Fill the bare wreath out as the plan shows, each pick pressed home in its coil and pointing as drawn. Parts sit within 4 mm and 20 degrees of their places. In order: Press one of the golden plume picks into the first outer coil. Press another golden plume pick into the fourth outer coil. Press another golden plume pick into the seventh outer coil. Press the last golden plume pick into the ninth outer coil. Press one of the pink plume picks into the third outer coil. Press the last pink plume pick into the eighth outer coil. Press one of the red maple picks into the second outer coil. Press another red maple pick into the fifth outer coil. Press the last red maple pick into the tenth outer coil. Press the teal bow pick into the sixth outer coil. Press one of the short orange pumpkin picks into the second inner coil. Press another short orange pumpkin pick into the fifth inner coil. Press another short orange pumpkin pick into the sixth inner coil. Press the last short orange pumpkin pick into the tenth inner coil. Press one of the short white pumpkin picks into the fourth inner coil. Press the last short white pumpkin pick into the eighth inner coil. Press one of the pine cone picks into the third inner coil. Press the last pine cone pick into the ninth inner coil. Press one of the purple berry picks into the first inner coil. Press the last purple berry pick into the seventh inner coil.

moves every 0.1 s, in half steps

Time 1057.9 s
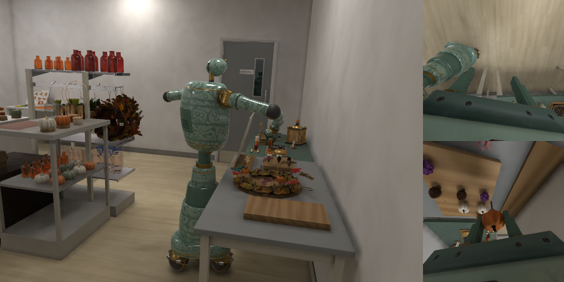C513 R608636798486588546404500472042e593563711 L476601937501600500547500588080e411563909

R414500388499412502500
R415500386499412502500
R415500382499414502500
R418500381499414502500
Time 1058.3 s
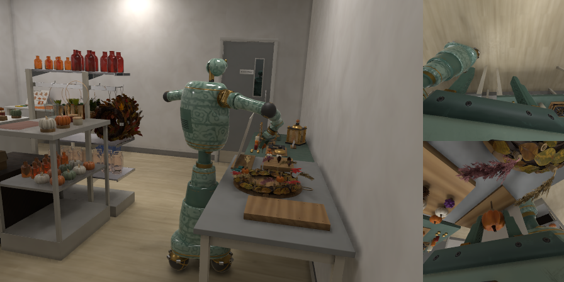C513 R591636774463588529437500422042e584560699 L476601937500600500547500588080e411563909

R418500379499414502500
R418500379499414502500
R421500378499414502500
R423502379499414502500
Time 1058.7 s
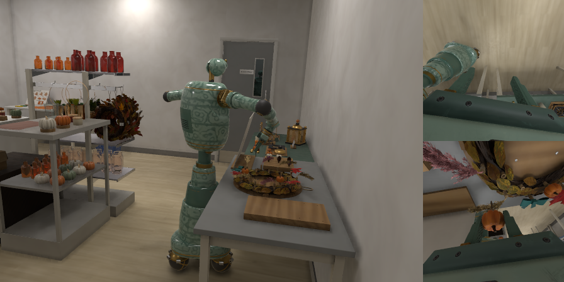C513 R575636749452588503493500400042e574555690 L476601937500600500547500588080e411563909

R426510378499414502500
R432534388500420500500
R444560404500432500500
R463572436498454499500
